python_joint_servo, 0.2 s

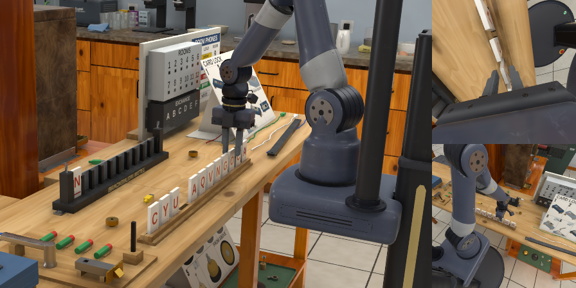R joints 18 27 117 0 36 -108, 354 -98 877, 0 0 -100, -100 0 0, 26. Torso joints 498. Base. Camera -239 1512 1389, 36 -89 -28, -92 -38 5
arm.servo_j([0.321, 0.472, 2.049, -0.003, 0.621, -1.892])
arm.gripper.move(0.026)
torso.move(0.498)
base.move(0.000, 0.000, 0.000)

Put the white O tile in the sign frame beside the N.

arm.servo_j([0.317, 0.472, 2.050, -0.003, 0.619, -1.888])
